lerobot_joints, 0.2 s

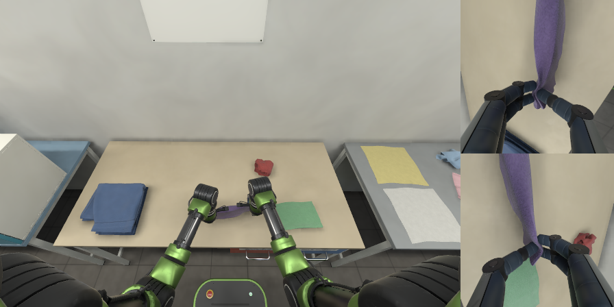R joints -16 2 91 4 -107 10, 490 -105 912, 42 7 -90, 90 9 43, 0, tips 0 -7 142, 12 8 144, -12 8 144. L joints -21 -2 95 6 -106 28, 458 98 909, 42 6 -91, -90 -10 -42, 0, tips 0 8 141, 12 -9 145, -12 -10 145. Torso joints 797. Base. Head 0 52. Camera 108 0 1797, 62 0 -78, 0 -100 0
{"right_j1.pos": -15.9, "right_j2.pos": 1.6, "right_j3.pos": 91.3, "right_j4.pos": 3.6, "right_j5.pos": -107.0, "right_j6.pos": 10.0, "right_grip.pos": 0, "right_thumb_x.pos": 0.0, "right_thumb_y.pos": -6.8, "right_thumb_z.pos": 141.7, "right_index_x.pos": 11.5, "right_index_y.pos": 7.5, "right_index_z.pos": 144.1, "right_middle_x.pos": -11.5, "right_middle_y.pos": 8.0, "right_middle_z.pos": 144.1, "left_j1.pos": -20.5, "left_j2.pos": -1.9, "left_j3.pos": 94.7, "left_j4.pos": 6.3, "left_j5.pos": -106.3, "left_j6.pos": 28.2, "left_grip.pos": 0, "left_thumb_x.pos": 0.0, "left_thumb_y.pos": 7.8, "left_thumb_z.pos": 141.4, "left_index_x.pos": 11.5, "left_index_y.pos": -9.1, "left_index_z.pos": 144.8, "left_middle_x.pos": -11.5, "left_middle_y.pos": -10.1, "left_middle_z.pos": 145.2, "t1.pos": 797.2, "forward.pos": 0.0, "left.pos": 0.0, "turn_left.pos": 0.0, "pan.pos": 0.0, "tilt.pos": 51.6}

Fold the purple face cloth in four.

{"right_j1.pos": -15.6, "right_j2.pos": 3.3, "right_j3.pos": 90.6, "right_j4.pos": 4.3, "right_j5.pos": -105.9, "right_j6.pos": 13.2, "right_grip.pos": 0, "right_thumb_x.pos": 0.0, "right_thumb_y.pos": 13.5, "right_thumb_z.pos": 129.9, "right_index_x.pos": 11.5, "right_index_y.pos": -9.3, "right_index_z.pos": 135.9, "right_middle_x.pos": -11.5, "right_middle_y.pos": -8.9, "right_middle_z.pos": 135.9, "left_j1.pos": -19.1, "left_j2.pos": 1.2, "left_j3.pos": 92.7, "left_j4.pos": 3.8, "left_j5.pos": -105.8, "left_j6.pos": 22.9, "left_grip.pos": 0, "left_thumb_x.pos": 0.0, "left_thumb_y.pos": -12.1, "left_thumb_z.pos": 130.4, "left_index_x.pos": 11.5, "left_index_y.pos": 8.6, "left_index_z.pos": 136.0, "left_middle_x.pos": -11.5, "left_middle_y.pos": 8.4, "left_middle_z.pos": 136.1, "t1.pos": 797.2, "forward.pos": -0.1, "left.pos": 0.1, "turn_left.pos": 0.0, "pan.pos": 0.2, "tilt.pos": 51.6}
